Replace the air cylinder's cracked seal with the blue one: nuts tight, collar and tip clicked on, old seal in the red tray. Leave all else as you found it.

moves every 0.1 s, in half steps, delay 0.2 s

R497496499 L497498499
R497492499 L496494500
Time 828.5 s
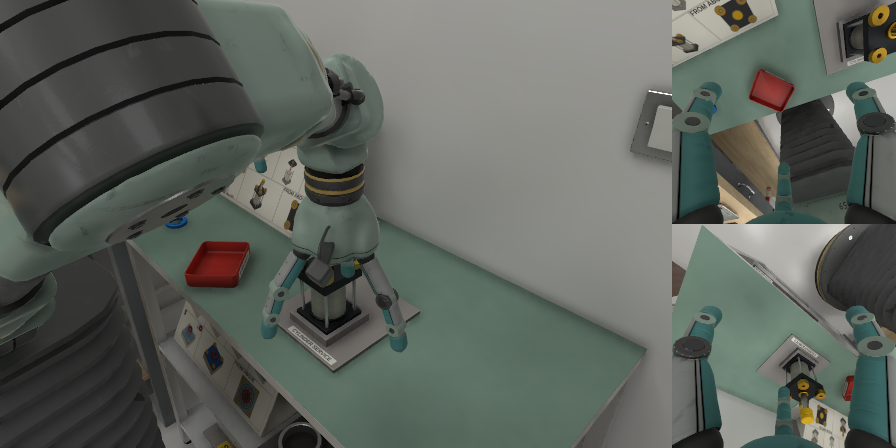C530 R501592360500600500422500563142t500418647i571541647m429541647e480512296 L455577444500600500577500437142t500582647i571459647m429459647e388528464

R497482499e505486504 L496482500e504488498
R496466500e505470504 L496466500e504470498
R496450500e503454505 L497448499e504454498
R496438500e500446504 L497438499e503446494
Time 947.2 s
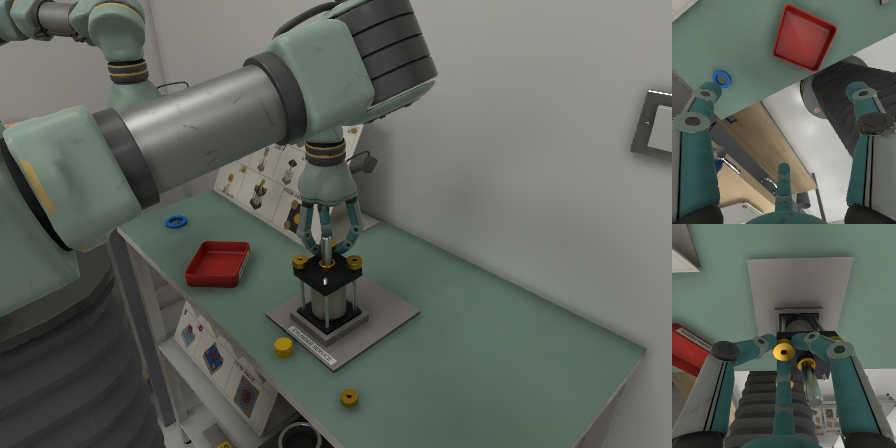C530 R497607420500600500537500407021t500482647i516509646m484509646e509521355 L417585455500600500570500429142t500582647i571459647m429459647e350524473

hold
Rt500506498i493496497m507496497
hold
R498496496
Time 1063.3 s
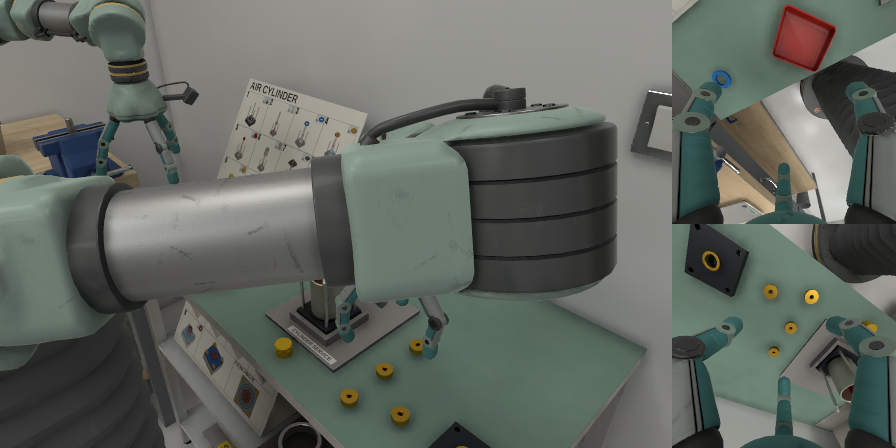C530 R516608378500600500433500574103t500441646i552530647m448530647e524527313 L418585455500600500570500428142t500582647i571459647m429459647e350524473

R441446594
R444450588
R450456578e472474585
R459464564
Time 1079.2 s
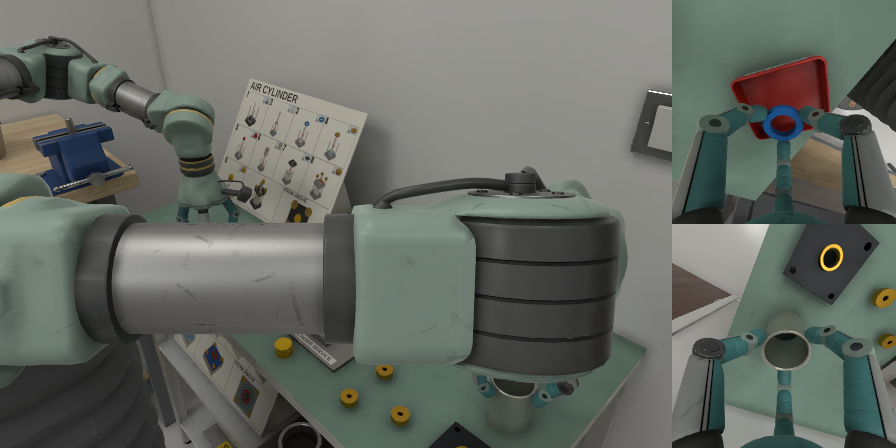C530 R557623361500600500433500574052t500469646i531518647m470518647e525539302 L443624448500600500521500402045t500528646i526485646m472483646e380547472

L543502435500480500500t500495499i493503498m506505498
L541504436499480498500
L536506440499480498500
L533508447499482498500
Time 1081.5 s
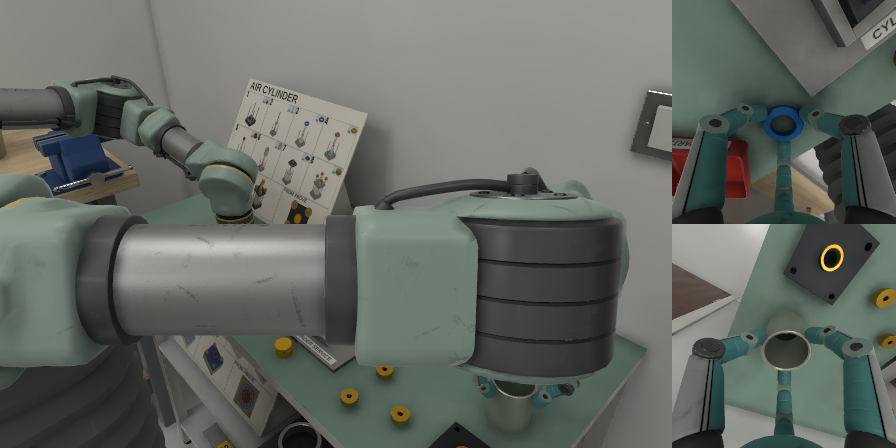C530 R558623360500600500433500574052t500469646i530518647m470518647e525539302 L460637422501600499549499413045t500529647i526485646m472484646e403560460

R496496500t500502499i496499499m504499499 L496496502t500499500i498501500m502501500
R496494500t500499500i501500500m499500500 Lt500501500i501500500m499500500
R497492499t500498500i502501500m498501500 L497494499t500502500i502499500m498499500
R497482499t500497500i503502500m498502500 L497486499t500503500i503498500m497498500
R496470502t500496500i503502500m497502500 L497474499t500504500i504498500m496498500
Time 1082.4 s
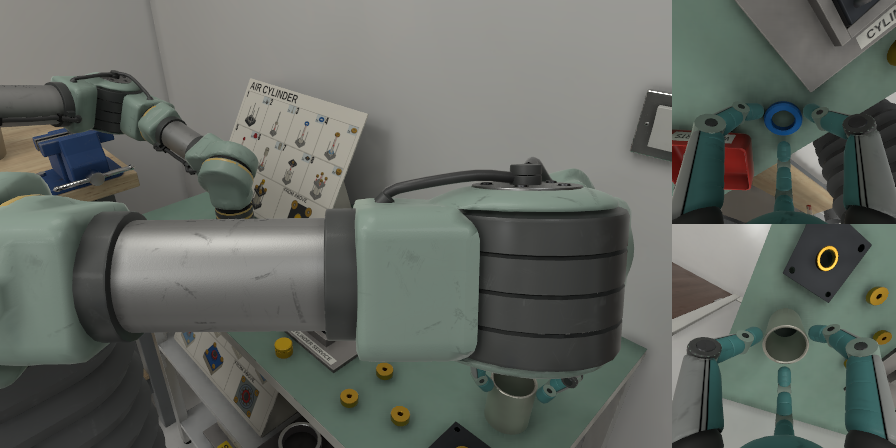C530 R557618361500600500433499574065t500461646i536521647m464521647e525535301 L460632422500600500549500413064t500539647i534480647m464479647e404556461

R450470538510500511500e500496509 L517430502500494500500t500524500i524486500m476486500
R445476542513500511500 L522430502500492500500t500520500i519489499m482490499
R436482550515500512500 L524430503500490500500
R428478556516500514500 L527426504500490500500t500508500
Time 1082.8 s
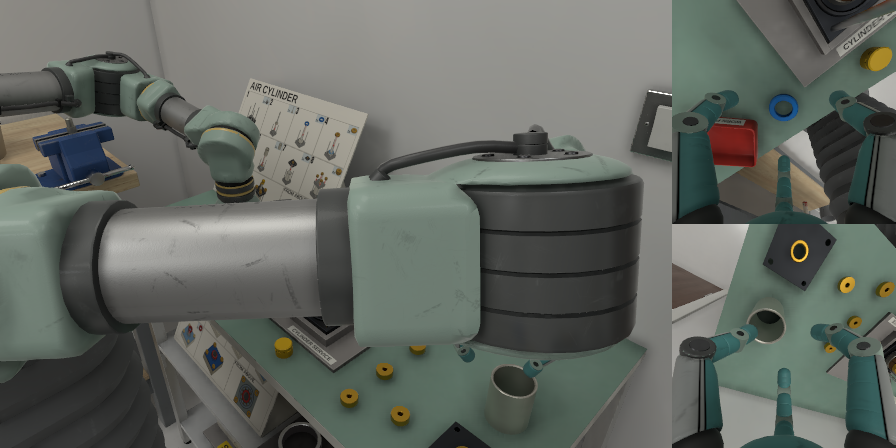C530 R550611366495600506433492574068t500458646i537521647m464521647e525532301 L463620423500600500552500415131t500572647i563463647m435462647e405548461

R420480562517500516500 L529424503500490500500t500503500
R417480566520500517500 L530422502500490500500
R415480567520500517500 L531424504499488498500
R414480565521500518500 L531430504500490500500
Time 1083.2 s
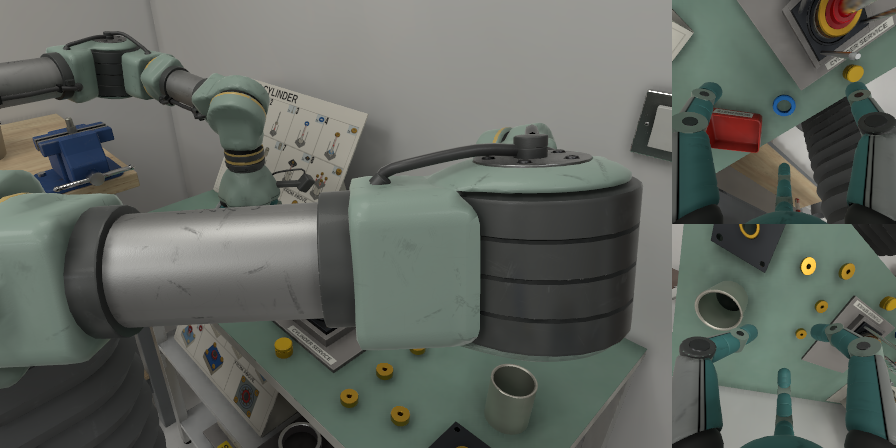C530 R537608377486598516435479573068t500458646i537521647m464521647e525534302 L468607423500600500558500418142t500582647i571459646m429459646e409540459

R414480565520500517500 L534436505500490500500
R414480565521500518500 L537444506500490500500
R414480568520500517500 L540454504502490499500
R415480567520500517500 L539468505502492499500
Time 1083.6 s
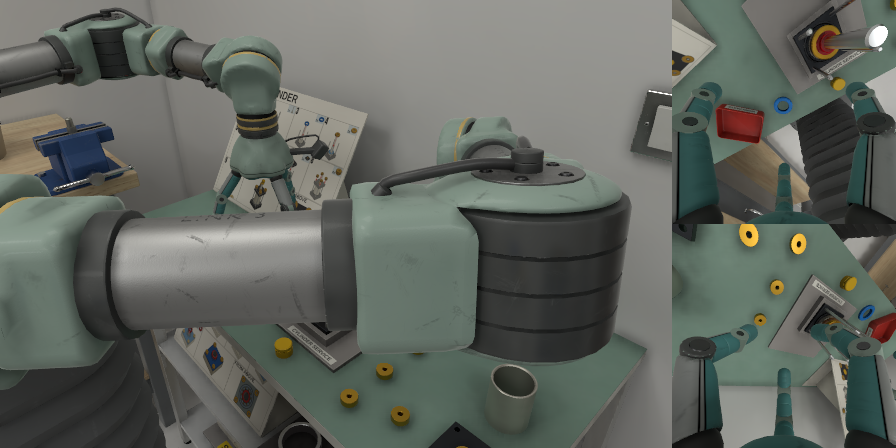C530 R522605389476593527438464569069t500458646i537521647m464521647e525537304 L475595424500600500563500422142t500582647i571459646m429459646e413532456

R420480562518500518500 L529482503500494500500
R427484554517500516500 L518492504499496498500
R438486546514500513500 L508496503
R451488537512500510500 L503496501
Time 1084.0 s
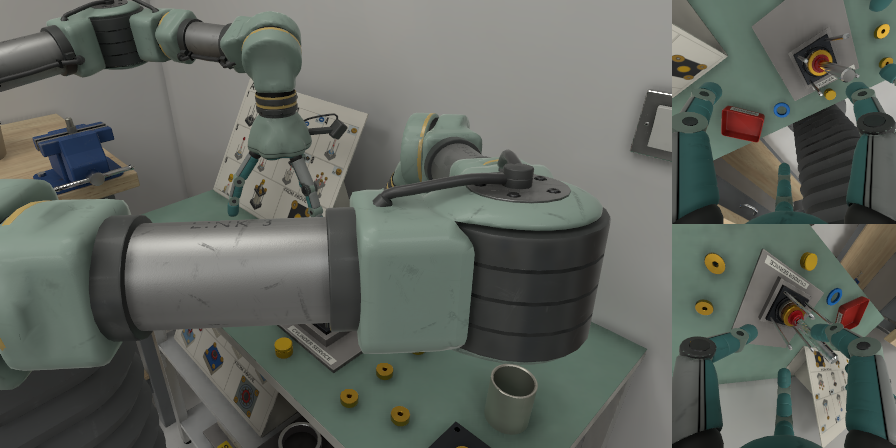C530 R507602401466586538442449564069t500458646i537521647m464521647e525541309 L482590425500600500566500425142t500582647i571459646m429459646e417529453

R466490525
R478494514506500503500
R488494506
R493496504 L497498499
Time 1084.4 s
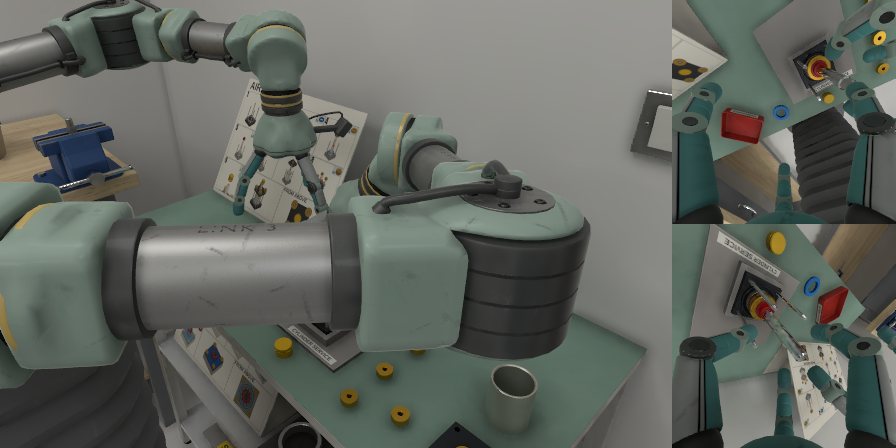C530 R499600407461582543445442561069t500458646i537521647m464521647e525543311 L483590425500600500567500426142t500582647i571459646m429459646e417529452

hold
hold
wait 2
R496498500
R494498501
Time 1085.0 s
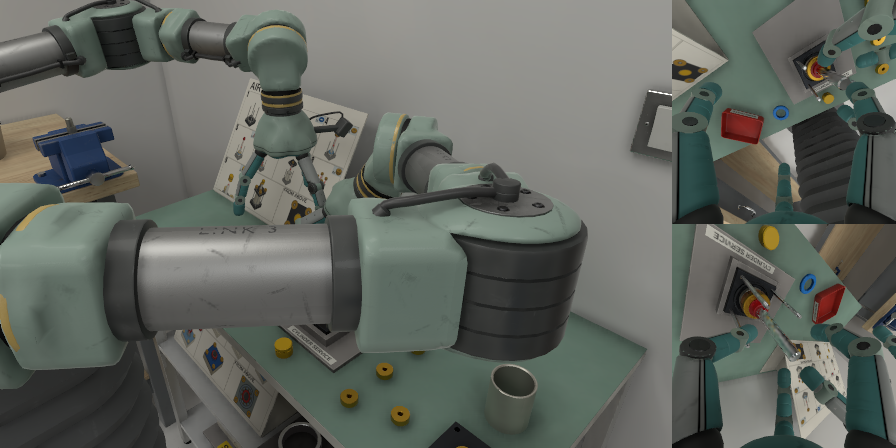C530 R498600408461581544446441560069t500458646i537521647m464521647e525543311 L483590425500600500567500426142t500582647i571459646m429459646e417529452

Re499494512
hold
hold
hold
hold
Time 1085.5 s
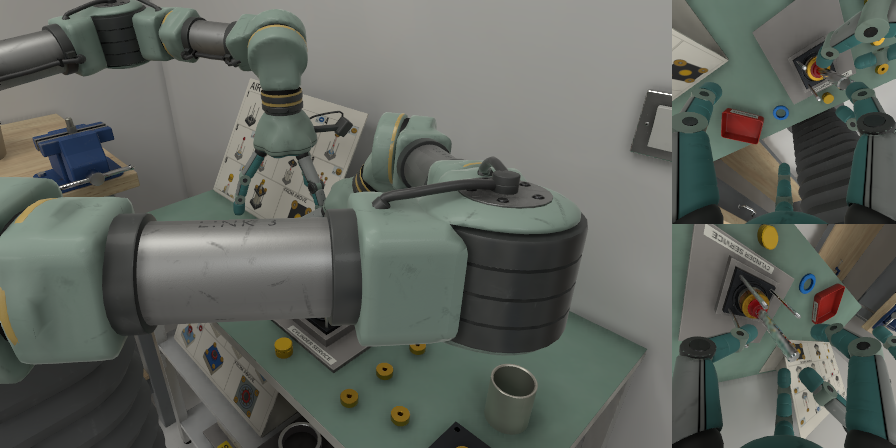C530 R498600408461581544446441560069t500458646i537521647m464521647e525542312 L483590425500600500567500426142t500582647i571459646m429459646e417529452

R496506502t500504501i496498500m504498500 L496502502
R497516504i495497500m504497500 L496504502501500502500
R497536504498500501500t500505500m504497500 L496508502
R496552502i497498499m503498499 L498510501
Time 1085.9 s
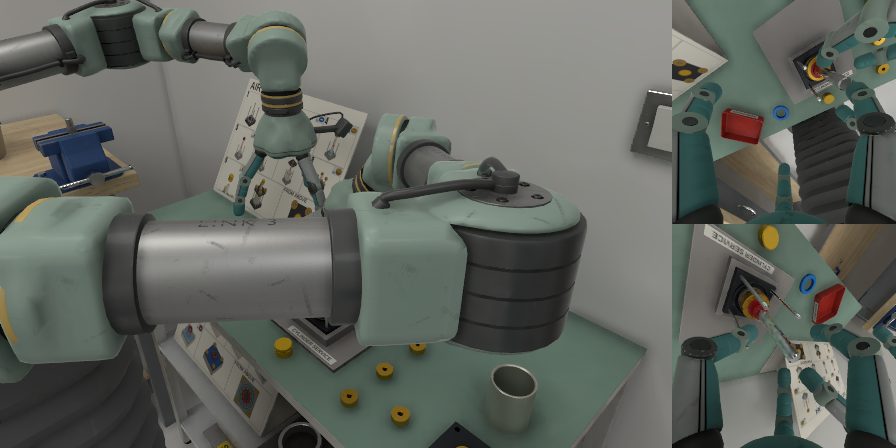C530 R498601408461581544446441560063t500461647i534520647m466520647e525543312 L483591425500600500567500426142t500582647i571459646m429459646e417529452

R496562500t500507498i492495498m508496498 L497510499
R497564499t500502500i498498500m502499500 L497508499
R497562499t500500501i501500501m499500501 L497506499
R497558499i503502501 L496506500
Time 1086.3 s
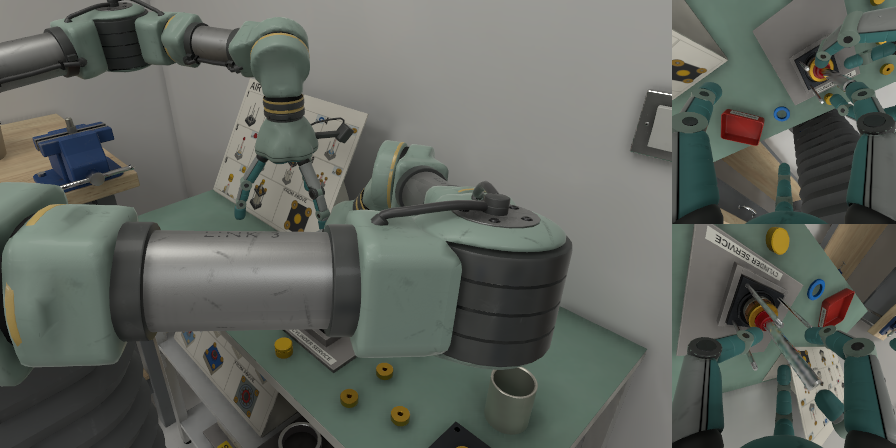C530 R498612409460581543446441560050t500466646i528516646m472517646e524549314 L483593426499600500567501426142t500582647i571459646m429459646e418530452

R496546500t500499500 L496506500
R497534499
R497522499 L497502499
R497514499
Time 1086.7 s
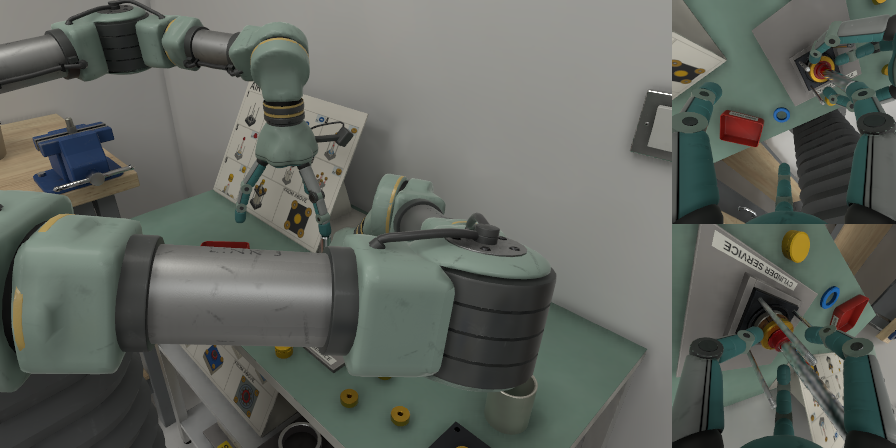C530 R498621408460581543446441560055t500464647i531518647m469518647e523554315 L483594426500600500567500426142t500582647i571459646m429459646e418531452

R498508501
hold
R497500499
hold
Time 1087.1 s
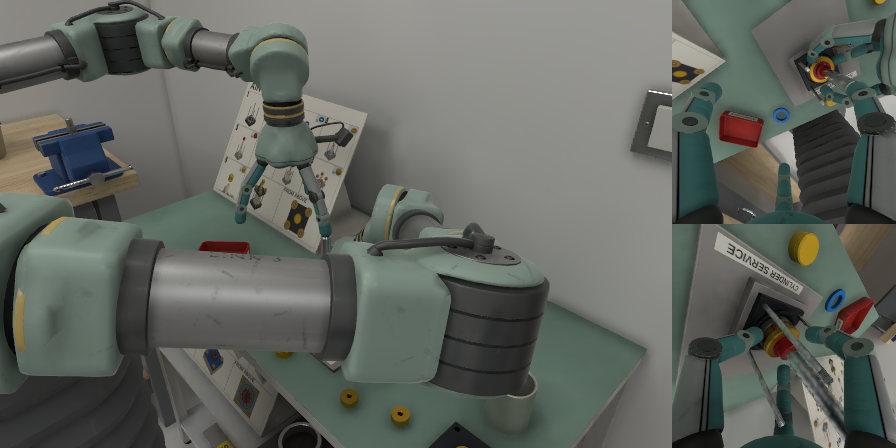C530 R498623408460581543446441560055t500465646i531518647m469518647e523555315 L483594425500600500567500426142t500582647i571459646m429459646e418531452

Rt500499501
Rt500498501
hold
Rt500503500i496498500m504498500
Rt500505500i495497500m505498500
Rt500505500m505498500
Rt500505500i495497500m505497500
R496496502t500499500i495497500m505497500
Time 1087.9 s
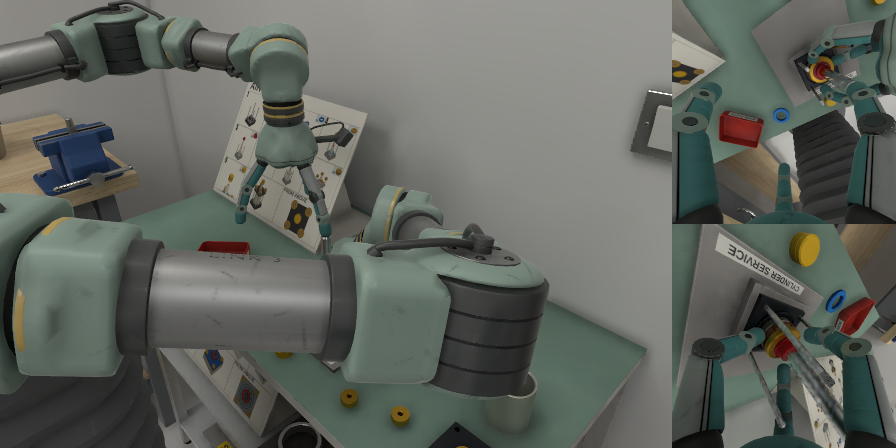C530 R498624408460581543446441560048t500469647i528516647m472516647e523556315 L483594425500600500567500426142t500582647i571459646m429459646e418531452

Rt500499500i495497500m505497500
Ri495497500m505497500
Ri495497500m505497500
Ri495497500m505497500
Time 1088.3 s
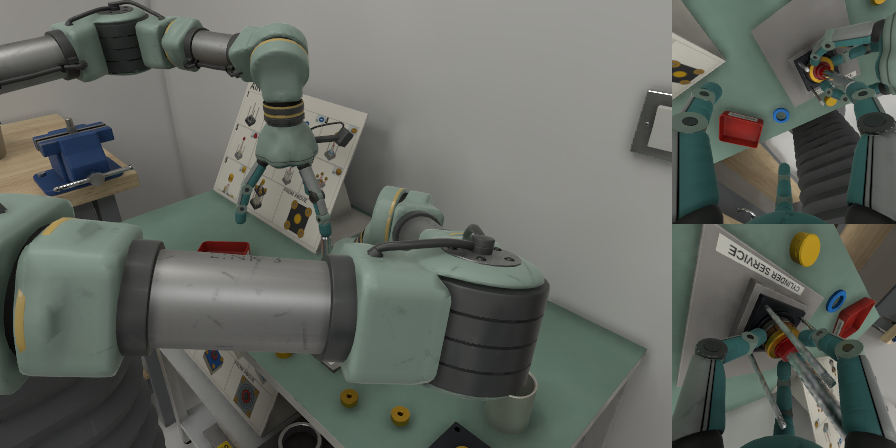C530 R498624408460581543446441560039t500468647i522513647m478513647e523555315 L483594425500600500567500426142t500582647i571459646m429459646e417531452

Ri499499500m505497500
Rt500502499i497499499m502499499
Rt500507498i492496496m507496496
Rt500513496i485492493m513492493
Rt500518494i479488488m520489489
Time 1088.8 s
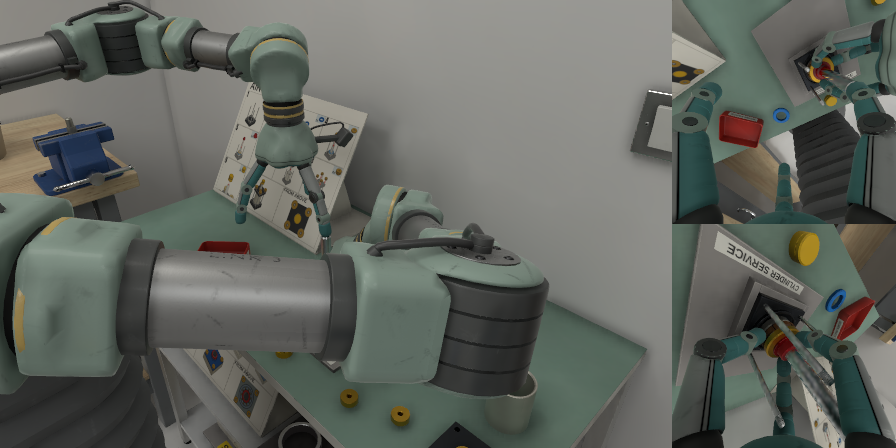C530 R498624409460581543446441560032t500470646i519510647m482510646e523555315 L483594425500600500567500426142t500582647i571459646m429459646e417531452

Rt500517494i478488488m520488488 Lt500499500
Ri479489488
hold
R497494499
R497492499
R497488499
R498484501 L496500500
R498484501i479491488m521490488
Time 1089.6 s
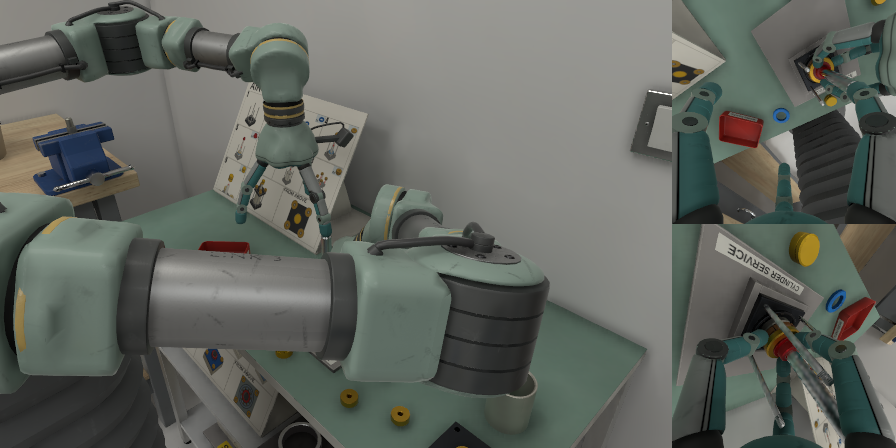C530 R498623408461581543446442561030t500471646i518509646m482509646e523555315 L483594425500600500567500426142t500583646i571459646m429459646e418531452

R498482501
Ri479492489
Rm522492489 Lt500497502
R496492497m522492488 Lt500496502
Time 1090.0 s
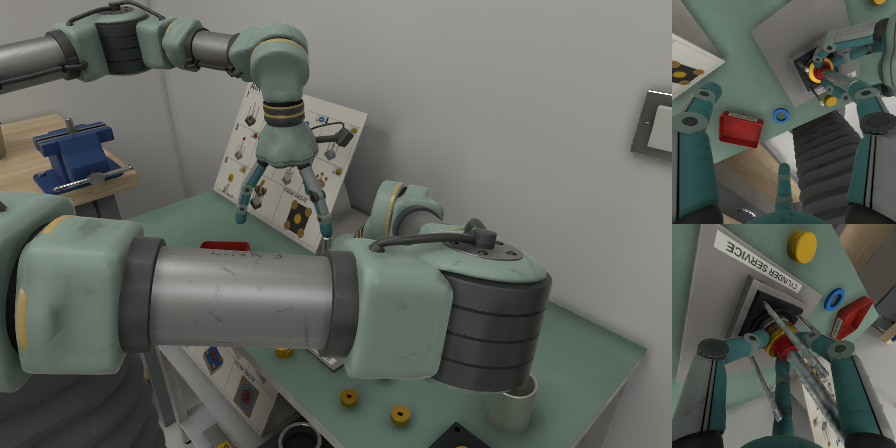C530 R498622409461581543446442561029t500472646i518509646m482508646e523554315 L483594425500600500567500426142t500584646i571459646m429459646e417531453

hold
Ri478493488
hold
Rt500513495m522492488 Lt500496501
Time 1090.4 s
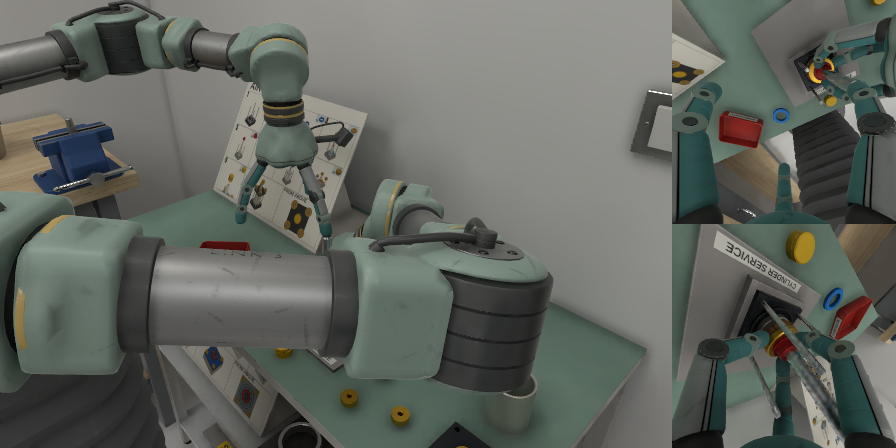C530 R498622408461581543446442561029t500473646i518509646m482509646e523554315 L483594425500600500567499426142t500583646i571459646m429459646e417531453

hold
hold
Ri478493488
Ri479492489m521492489 Li499501500m502500500
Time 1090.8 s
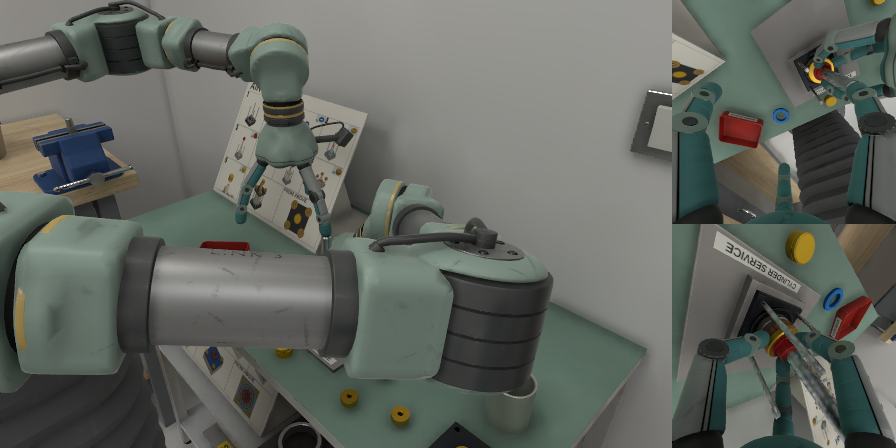C530 R498622408461581543446442561029t500473646i518509646m482509646e523554315 L483594425500600499567499426142t500582646i571459646m429459646e417531453

R497496499t500506498i489497495m511497495 L496498500t500490500i491505500m509505500e506506495
R497500499t500499500i501500500m500500501 L496492500t500487500i489507500m511506500e506502495
R497504499t500498500i501501500m499501500 L496490500t500488500i490506500m510506500e506500495
R497506499t500497500i502501499m498501499 L496490500t500490500i490506500m510506500e506496495
Rt500496500i502501499m497501499 L497492499t500494500i489506500m510506500e504498495
